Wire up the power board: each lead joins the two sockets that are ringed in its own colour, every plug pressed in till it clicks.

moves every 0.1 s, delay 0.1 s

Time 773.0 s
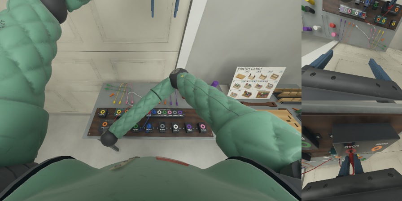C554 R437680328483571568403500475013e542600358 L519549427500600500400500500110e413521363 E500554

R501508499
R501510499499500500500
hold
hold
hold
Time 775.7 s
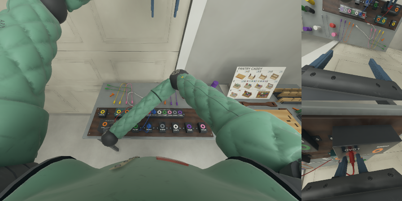C554 R437681328482571568403500475027e543601358 L519549427500600500400500500110e413521363 E500554

R504476491494496498500e512484508
R506467489491494497500e517477511
R511466496488493496500e528473513
R518470507485491495500e540467514
R524478519485490494500e550466513
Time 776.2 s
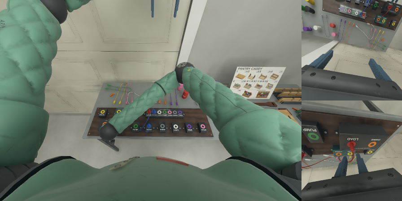C554 R440668325481582554406501465027e549593362 L519549427500600500400500500110e414521364 E500554

R528484528485490494500e555466510
R529490532485491493500e553468507
R529493534485491493500e548469504
R529496533485490492500
R529497534486490491500
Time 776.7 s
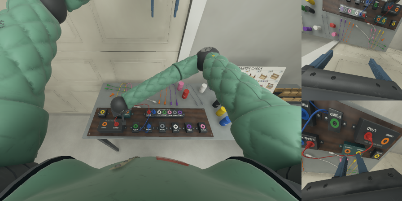C554 R454662340484595526414500449027e573575366 L519549426500600500400500500110e413521363 E500554

R529498534486490491500
R530499535486490490500
R530499534487490489500
R530499534488491489500
R529499533488491489500e504492500
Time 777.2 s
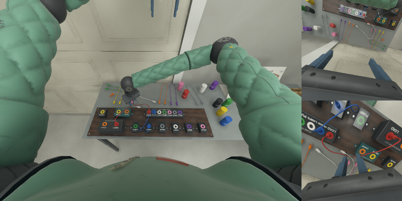C554 R469661359499600501424500435027e587564366 L519548426500600500400500500110e412521363 E500554

R530499534488490488500
R529499534489490488500
R529501533489490487500
R527505531490490487500
R525510530490490487500e478507503
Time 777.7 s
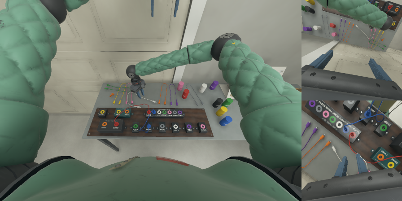C554 R486662379525595480438499421027e586560366 L519548426500600500400500500110e412521363 E500554

R525517529491490486500e470509504
R524522527491490485500
R521528524492490485500
R519532522493490485500
R515535516494491487500
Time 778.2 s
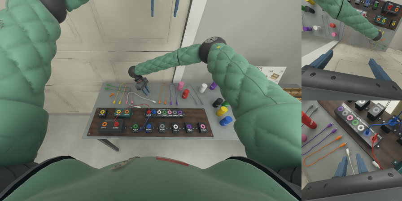C554 R497673392549582472452499413027e575564367 L519548426500600500400500500110e413521363 E500554

R510538509495492488500e456534496
R505532504498494491500
R501524500499496494500
R501514499500498497500
hold
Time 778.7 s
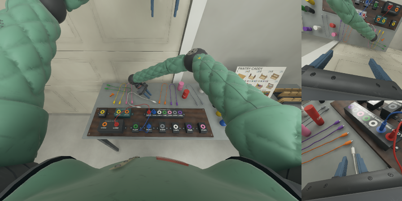C554 R501690396565571472461499408027e560577366 L519548426500600500400500500110e413521363 E500554

hold
R501499498
R504503496
R509507494500502500500
R514511492500503500500
